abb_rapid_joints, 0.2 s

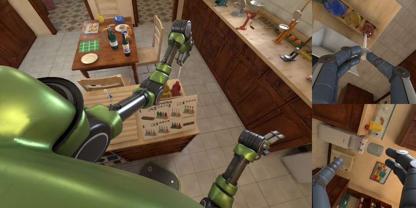R joints 9 -7 122 -34 -92 20, 515 -437 299, 64 -73 -24, 42 7 90, 80, tips 0 -49 146, 12 48 147, -12 48 147. L joints -2 51 72 14 -88 161, 760 171 404, -5 1 -100, 91 -42 -5, 9, tips 0 13 145, 12 -13 146, -12 -14 147. Torso joints 793. Base. Camera 98 30 934, 47 24 -85, 45 -89 0
T_ROB_R: MoveAbsJ [8.7,-6.6,121.7,-34.2,-92.4,19.5], vmax, fine, tool0;
T_ROB_R: g_MoveTo 79.6;
T_ROB_R: Set_thumb [0.0,-48.7,145.8];
T_ROB_R: Set_index [11.5,48.0,147.0];
T_ROB_R: Set_middle [-11.5,48.0,147.0];
T_ROB_L: MoveAbsJ [-2.1,50.8,72.2,13.8,-88.0,161.3], vmax, fine, tool0;
T_ROB_L: g_MoveTo 9.2;
T_ROB_L: Set_thumb [0.0,12.9,144.6];
T_ROB_L: Set_index [11.5,-12.7,146.3];
T_ROB_L: Set_middle [-11.5,-14.1,146.7];
Set_torso [792.7];
Set_base [0.0,0.0,0.0];

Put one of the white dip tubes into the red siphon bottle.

T_ROB_R: MoveAbsJ [8.7,-6.7,121.8,-34.2,-92.4,19.5], vmax, fine, tool0;
T_ROB_R: g_MoveTo 79.7;
T_ROB_R: Set_thumb [0.0,-48.1,145.7];
T_ROB_R: Set_index [11.5,48.9,146.8];
T_ROB_R: Set_middle [-11.5,48.9,146.8];
T_ROB_L: MoveAbsJ [-2.2,50.5,70.2,13.8,-85.2,160.8], vmax, fine, tool0;
T_ROB_L: g_MoveTo 0.0;
T_ROB_L: Set_thumb [0.0,3.2,140.6];
T_ROB_L: Set_index [11.5,-4.6,143.0];
T_ROB_L: Set_middle [-11.5,-5.0,143.2];
